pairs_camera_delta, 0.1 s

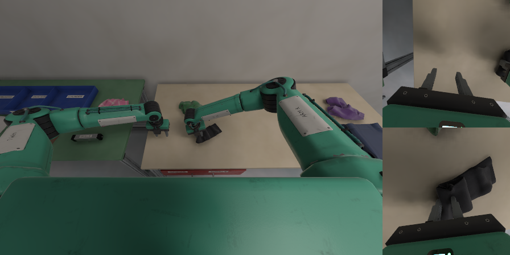R 50 49 827, 24 49 84, 96 -27 -11, 24. L -170 40 740, 1 54 84, 100 0 -1, 49. Base. Head 0 57. Camera 1547, 0 -54 -84

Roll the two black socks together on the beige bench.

R: position x=+1 y=+1 z=+2 rotation rx=-0.1 ry=+0.1 rz=+0.0 grip=-1 | L: position x=+0 y=+0 z=+0 rotation rx=+0.0 ry=-0.1 rz=+0.0 | base forward=+0 left=+0 turn_left=+0.0 | head pan=+0.1 tilt=+0.0
